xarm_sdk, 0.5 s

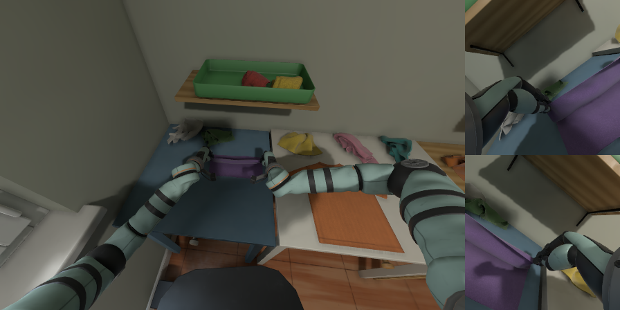R 564 -159 813, 49 10 -86, 86 -19 47, 0, tips 12 48 100, 18 37 103, 4 43 105. L 595 66 813, 44 -25 -86, -88 8 -47, 0, tips 12 -38 105, 20 -42 106, 4 -39 106. Base. Head -3 41. Camera 153 -5 1346, 65 -4 -76, -5 -100 1
right.set_servo_cartesian([564.0, -158.8, 813.5, 151.5, -10.5, 83.1])
right.set_gripper_position(0)
right.move_thumb(11.9, 47.9, 99.6)
right.move_index(17.8, 36.9, 103.2)
right.move_middle(3.7, 43.4, 105.0)
left.set_servo_cartesian([595.0, 65.9, 812.8, -151.3, -10.8, -101.1])
left.set_gripper_position(0)
left.move_thumb(11.9, -37.8, 105.0)
left.move_index(20.0, -41.9, 105.5)
left.move_middle(3.6, -39.4, 105.5)
base.move(0.0, 0.0, 0.0)
head.move(-2.8, 41.2)

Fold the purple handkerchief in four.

right.set_servo_cartesian([540.4, -155.4, 790.6, 151.6, -10.5, 83.1])
right.move_thumb(14.1, 49.2, 98.4)
right.move_index(17.1, 33.4, 101.3)
right.move_middle(3.7, 39.1, 102.6)
left.set_servo_cartesian([571.7, 69.4, 790.9, -151.3, -10.9, -101.2])
left.move_thumb(13.7, -52.9, 99.2)
left.move_index(16.7, -31.0, 100.8)
left.move_middle(4.0, -34.4, 102.8)
base.move(0.1, 0.0, 0.0)
